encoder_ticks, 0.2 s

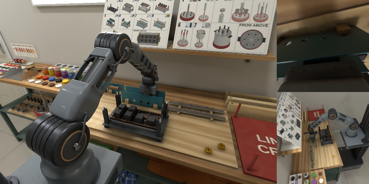R joints 7 51 79 0 50 -8, 603 -69 49, 0 0 -100, 1 -100 0, 33. Torso joints 534. Base. Camera -120 -298 560, 79 32 -52, 36 -93 -3
2130,2630,2946,2048,2615,1958,33,534,0,0,2048

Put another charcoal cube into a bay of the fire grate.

2130,2608,2947,2048,2635,1958,23,534,0,0,2048
